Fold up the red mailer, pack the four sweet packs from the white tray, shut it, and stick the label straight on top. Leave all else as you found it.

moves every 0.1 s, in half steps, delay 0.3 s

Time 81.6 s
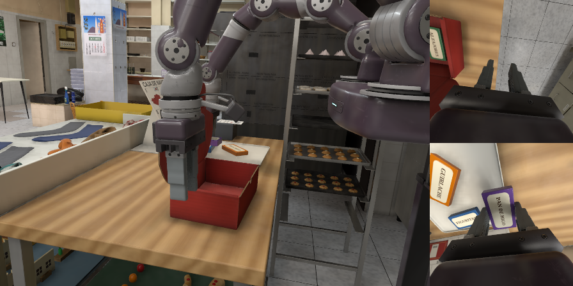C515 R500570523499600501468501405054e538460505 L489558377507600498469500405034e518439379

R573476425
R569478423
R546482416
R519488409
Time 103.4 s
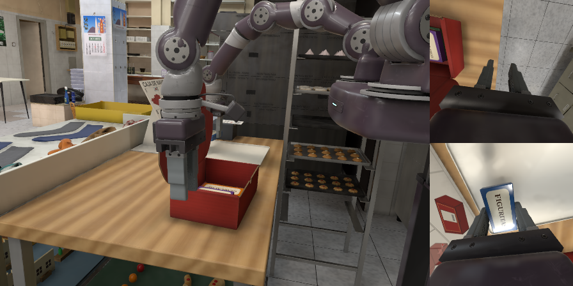C515 R501572548502600507589501455055e541468517 L489558377507600498469500405034e518439379

R539486419498562499500
R539486419498562499500
R538484420497560501500
R538484420497560501500
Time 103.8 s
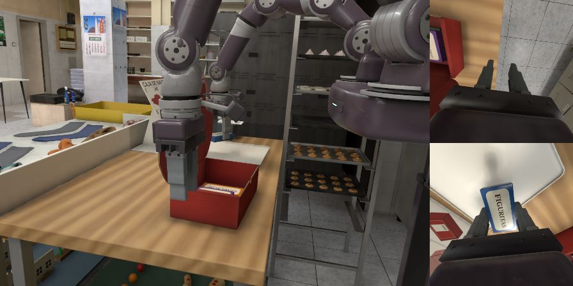C515 R510569530505600505559501420055e542457509 L489558377507600498469500405034e518439379

R539486419498562499500
R539486419498562499500
R539486419497560501500
R535486418497556501500
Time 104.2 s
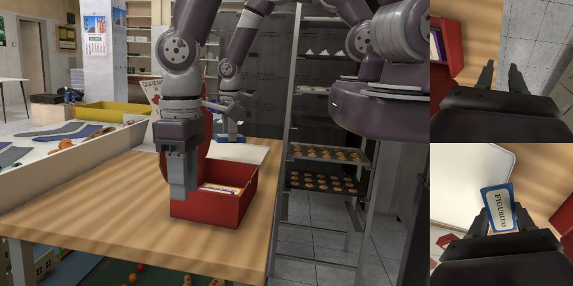C515 R518566513506600502517501401055e544449500 L489558377507600498469500405034e518439379

R515490413498538499500
R491494406498518499500
R476498400
R470498398497502501500
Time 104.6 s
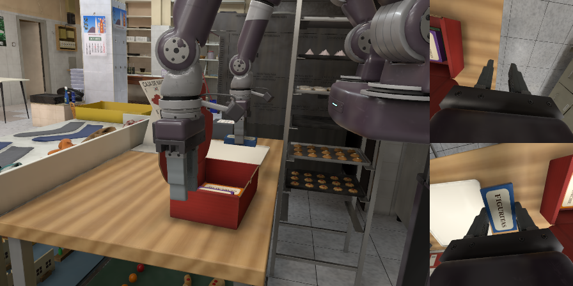C515 R525563495506600499474501403055e547443490 L489558377507600498469500405034e518439379

R470498398
R472498399
R471500404
R474502410
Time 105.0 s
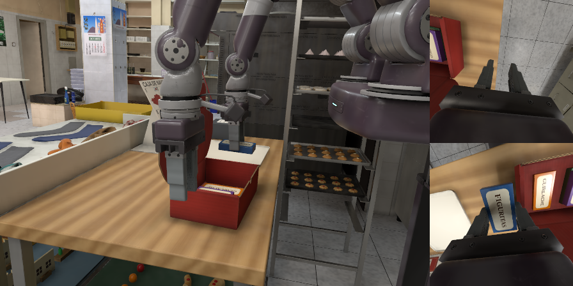C515 R519563473507600499469501405055e545443476 L489559377507600498469500405034e518439379

R477506421
R481508438
R490506466
R497502489
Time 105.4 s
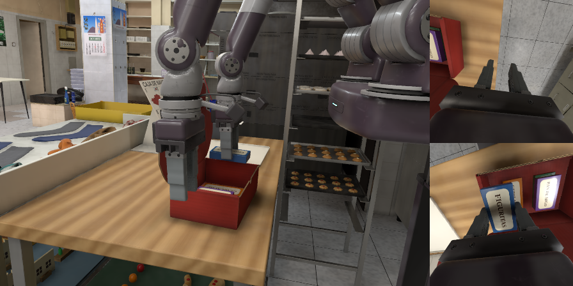C515 R513564453507600499469501405055e543446462 L489558377507600498469500405034e518439379

hold
hold
hold
hold
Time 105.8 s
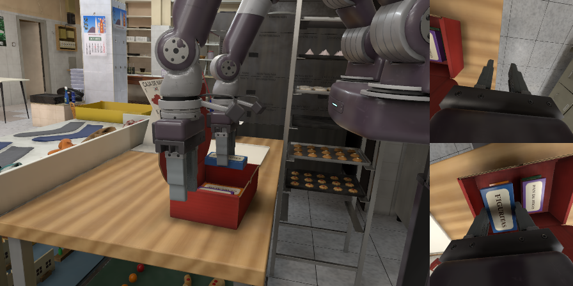C515 R510565447507600498469500405055e542448457 L489559377507600498469500405034e518439379

hold
R502498504
hold
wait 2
R503522499
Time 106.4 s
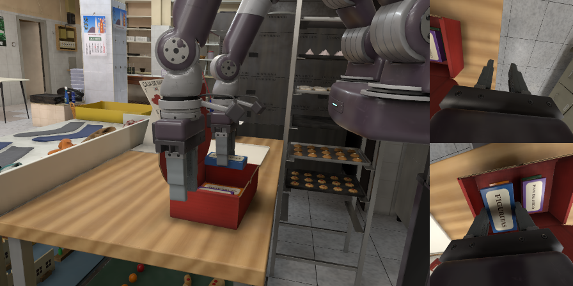C515 R510565447507600498469500405055e542448457 L489559377507600498469500405034e518439379

R505546499
R504560500
R502562501
R502546501
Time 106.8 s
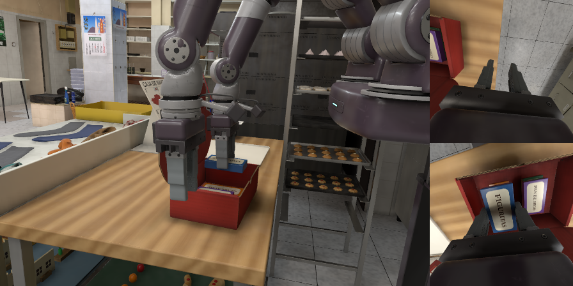C515 R511569447507600498469500405055e541450457 L489558377507600498469500405034e518439379

R502524501
R503514502
R503512502
hold
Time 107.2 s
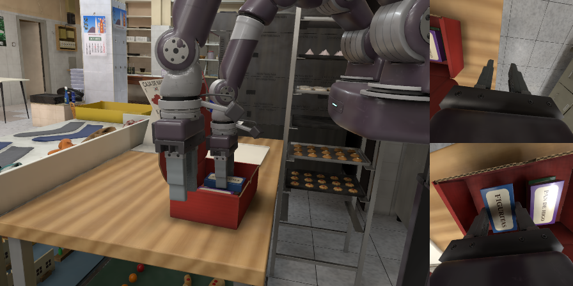C515 R511580447507600498469500405055e537460456 L489559377507600498469500405034e518439379

R502500501
hold
hold
R502500501500502500523 L502498501500500500540
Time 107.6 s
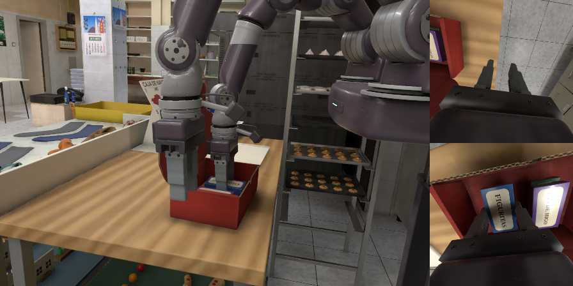C515 R511582447507600498469500405055e536463456 L489559377507600498469500405034e518439379

L502498501500500500540
L502498501500500500532
hold
R502484501
R502460501
R505436508
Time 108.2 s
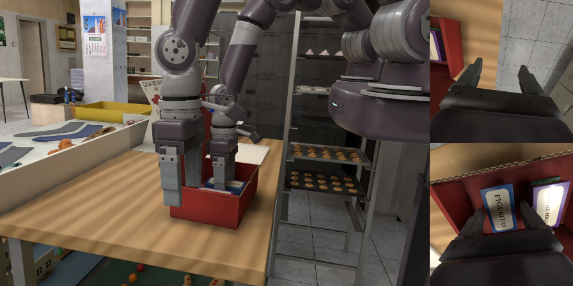C515 R511583447507600498469500405078e536463456 L489559377507600498469500405078e518439379

R508420521
R517428545
R525454575
R531478596 L503494502502516501500
